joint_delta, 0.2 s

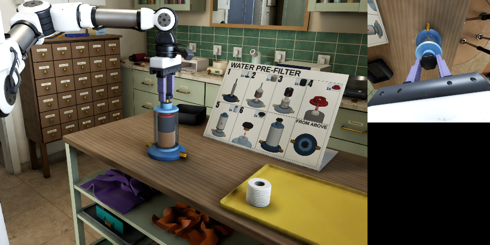R joints -35 110 87 103 70 89 23, 702 -156 1071, 0 0 -100, -100 1 0, 37. Torso joints 683. Camera -143 -632 1314, 85 42 -32, 44 -90 1

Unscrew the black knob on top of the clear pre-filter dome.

R498498499503503500229490
